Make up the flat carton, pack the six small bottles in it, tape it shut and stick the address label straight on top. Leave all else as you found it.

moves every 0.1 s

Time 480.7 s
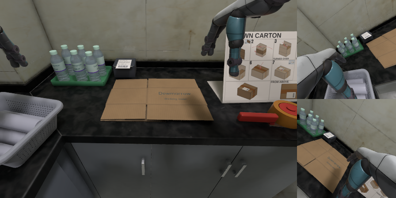C538 R549541354500600499483501599119t521486652i530630654m506630655e642556301 L407543336500600499517499401119t521514652i530370654m506370654e348568260 E491538

hold
E508499
E529497
E561495
E596492
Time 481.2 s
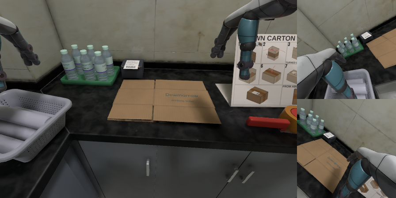C537 R556541351500600499489501599119t521486652i530630654m506630655e645556294 L413543340500600499512499401119t521514652i530370654m506370654e350568267 E494537

E627490
E649487
E659486
E658486
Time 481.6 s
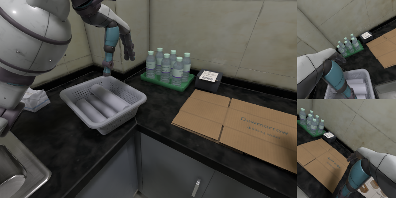C535 R612542300500600499545501589119t521486652i530630654m506630655e655557203 L487544369500600500455499411119t521514652i530370654m506370654e394569343 E527535

E645488
E622490
E589493
hold
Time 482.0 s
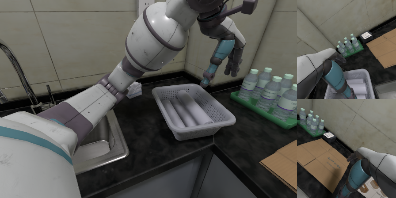C532 R631543237499600500582501557119t521486652i530630654m506630655e622557131 L554544358499600500418499443119t521514652i530370654m506370654e461570379 E556532

hold
hold
hold
hold
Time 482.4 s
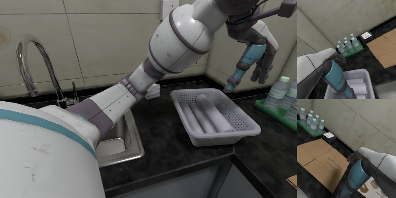C532 R630543220499600500589501546119t521486652i530630654m506630655e608558116 L570545350499600500411499454119t521514652i530370654m506370654e480570383 E563532

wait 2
E497501
E479505
E449512
E413521
